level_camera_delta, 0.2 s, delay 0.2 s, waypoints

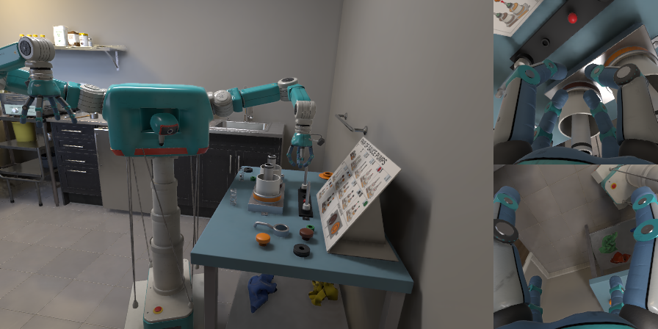R -631 161 927, 0 100 0, 97 0 24, 126, tips 0 -73 123, 72 0 123, 0 72 123, -72 0 123. L 225 327 1099, 0 100 -1, -5 -1 -100, 29, tips 0 22 123, 21 0 123, 0 -21 124, -21 0 123. Base. Camera 500, 1 29 96, 100 -4 0

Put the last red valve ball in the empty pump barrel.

R499500500500500500500 L525543474500466500499t500500500i500500500m500500500r500500500 B500500500
